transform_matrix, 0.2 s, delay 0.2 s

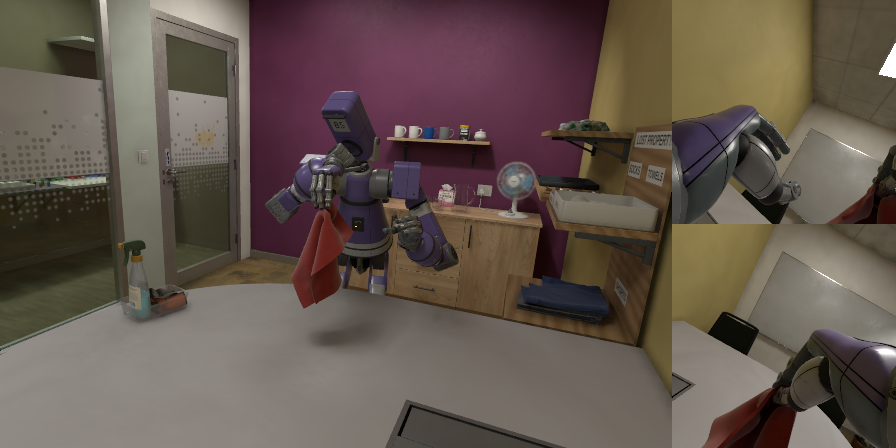R 659 -11 423, 52 3 -86, 85 -18 50, 0, tips 14 40 125, 21 51 126, 4 51 127, -13 47 121. L 548 166 353, 81 -59 6, -46 -69 -56, 38, tips 15 -20 124, 21 -73 125, 4 -73 125, -12 -74 122. Base. Camera 1701 204 617, -96 -17 -22, -19 98 4
right matrix: 0.134 0.845 0.517 0.659 0.984 -0.175 0.031 -0.011 0.117 0.505 -0.855 0.423; gripper: 0.000; thumb: 0.014 0.040 0.125; index: 0.021 0.051 0.126; middle: 0.004 0.051 0.127; ring: -0.013 0.047 0.121
left matrix: -0.371 -0.461 0.806 0.548 -0.426 -0.686 -0.589 0.166 0.825 -0.562 0.058 0.353; gripper: 0.038; thumb: 0.015 -0.020 0.124; index: 0.021 -0.073 0.125; middle: 0.004 -0.073 0.125; ring: -0.012 -0.074 0.122
base: 0.000 0.000 0.000

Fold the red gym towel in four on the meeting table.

right matrix: 0.135 0.846 0.516 0.659 0.984 -0.177 0.032 -0.012 0.118 0.504 -0.856 0.422; thumb: 0.021 0.081 0.101; index: 0.018 0.025 0.112; middle: 0.005 0.037 0.118
left matrix: -0.270 -0.408 0.872 0.565 -0.356 -0.799 -0.484 0.095 0.895 -0.441 0.071 0.349; index: 0.021 -0.074 0.125
